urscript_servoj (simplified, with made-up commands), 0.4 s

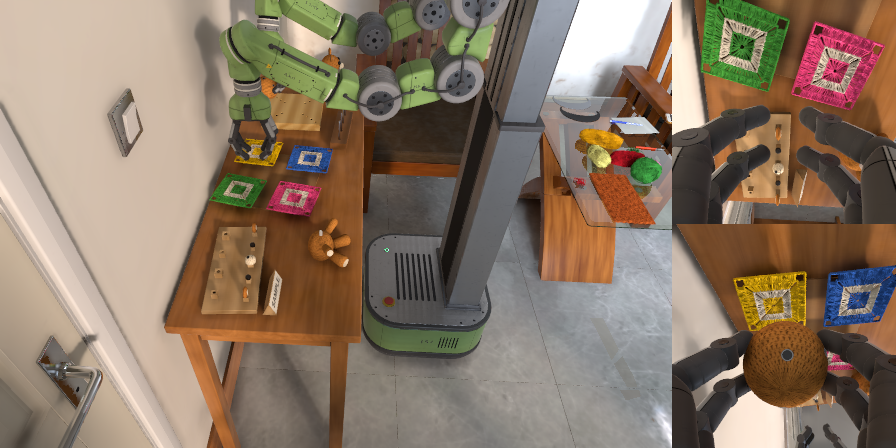R joints -7 8 44 68 146 146 -31, 553 -51 983, 5 41 -91, -98 17 2, 46, tips 19 -30 145, 18 32 146, -18 32 146, -18 -30 145. L joints 4 1 60 57 103 162 105, 536 241 976, -1 8 -100, -100 -7 0, 22, tips 18 19 146, 18 -19 146, -18 -19 147, -18 19 146. Torso joints 749. Base. Camera 308 1166 1643, 2 -72 -70, -100 -5 2
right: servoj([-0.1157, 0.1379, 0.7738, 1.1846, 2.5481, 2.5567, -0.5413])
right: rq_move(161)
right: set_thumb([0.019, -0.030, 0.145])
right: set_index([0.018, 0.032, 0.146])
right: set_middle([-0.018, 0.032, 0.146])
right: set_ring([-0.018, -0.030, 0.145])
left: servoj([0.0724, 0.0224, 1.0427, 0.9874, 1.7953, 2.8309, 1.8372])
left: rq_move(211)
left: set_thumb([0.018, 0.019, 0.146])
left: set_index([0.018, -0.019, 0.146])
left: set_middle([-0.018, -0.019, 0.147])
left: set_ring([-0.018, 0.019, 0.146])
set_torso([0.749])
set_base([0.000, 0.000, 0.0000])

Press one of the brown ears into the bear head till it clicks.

right: servoj([-0.1133, 0.1399, 0.7725, 1.1825, 2.5495, 2.5559, -0.5439])
right: rq_move(191)
right: set_thumb([0.018, 0.015, 0.120])
right: set_index([0.018, -0.029, 0.103])
right: set_middle([-0.018, -0.029, 0.104])
right: set_ring([-0.018, 0.029, 0.106])
left: servoj([0.0704, 0.0233, 1.0424, 0.9865, 1.7942, 2.8317, 1.8387])
left: set_thumb([0.018, 0.019, 0.147])
left: set_index([0.018, -0.019, 0.147])
left: set_middle([-0.018, -0.020, 0.147])
left: set_ring([-0.018, 0.019, 0.147])
set_base([-0.006, 0.090, 0.0004])
